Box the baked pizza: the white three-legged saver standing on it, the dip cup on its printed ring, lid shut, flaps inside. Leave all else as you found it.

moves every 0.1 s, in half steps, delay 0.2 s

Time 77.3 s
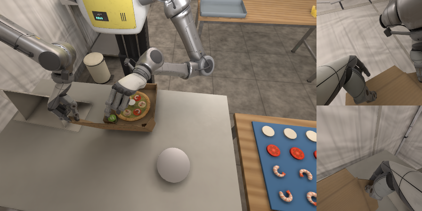C556 R419623317538588470414521453000t519550631i517564635m507549568r489547560e366512354 L461604313457564437515575565029t513481634i517417636m507453580r489457572e550636402

Rt500513494i503483493
Rt500513494 L500498502498500500500
Rt500513494 L499498502
Rt500513494
Rt500513494
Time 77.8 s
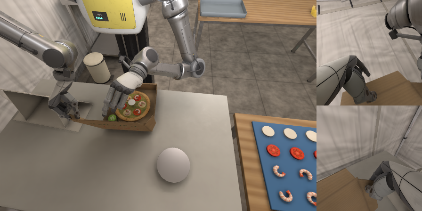C556 R419623319537588470414520452000t519550631i517564635m507549568r489547560e367511354 L459603314454560435504575566030t513481634i517417636m507453580r489457572e542641405

Rt500513494
Rt500513494
Rt500513494
Rt500513494
Rt500513494
Rt500513494
Rt500513494
Rt500513494 L499498496508500500500
Rt500513494 L500502484522498499500
R500498502t500513494 L499504471534498498500t500501500i500499500
